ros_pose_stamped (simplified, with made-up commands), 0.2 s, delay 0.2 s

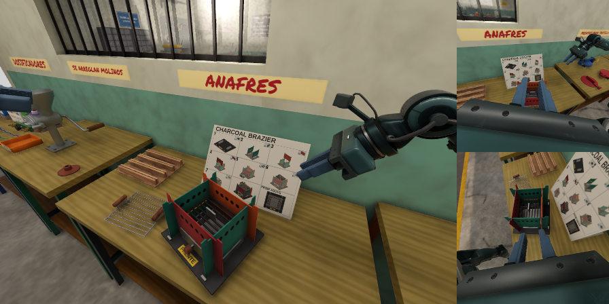R 434 -191 391, 37 57 -74, 84 -54 0, 25. L 401 283 561, 56 -76 -32, -82 -55 -13, 22. Base. Camera 119 -5 633, 86 -4 -52, -5 -100 0
right_pose: {position: {x: 0.4338, y: -0.1912, z: 0.3911}, orientation: {x: -0.819, y: -0.446, z: -0.319, w: 0.172}}
right_gripper: {position: 0.0252}
left_pose: {position: {x: 0.4007, y: 0.2826, z: 0.5612}, orientation: {x: 0.697, y: -0.417, z: 0.537, w: 0.226}}
left_gripper: {position: 0.0221}
base: {forward: 0.0000, left: 0.0000, turn_left: 0.000}

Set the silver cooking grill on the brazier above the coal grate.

right_pose: {position: {x: 0.3948, y: -0.2652, z: 0.4375}, orientation: {x: -0.787, y: -0.470, z: -0.344, w: 0.205}}
left_pose: {position: {x: 0.4007, y: 0.2826, z: 0.5612}, orientation: {x: 0.698, y: -0.417, z: 0.537, w: 0.226}}
